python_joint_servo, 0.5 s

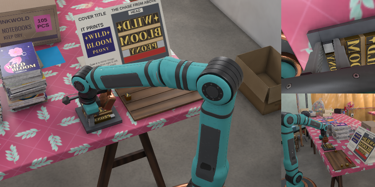R joints -38 -5 121 0 64 127, 462 308 32, 1 0 -100, 100 2 1, 21. Camera -857 647 1378, 69 -29 -66, -40 -92 -1
arm.servo_j([-0.658, -0.093, 2.117, -0.007, 1.113, 2.214])
arm.gripper.move(0.021)

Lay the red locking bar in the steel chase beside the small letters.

arm.servo_j([-0.620, -0.114, 2.097, -0.007, 1.152, 2.176])
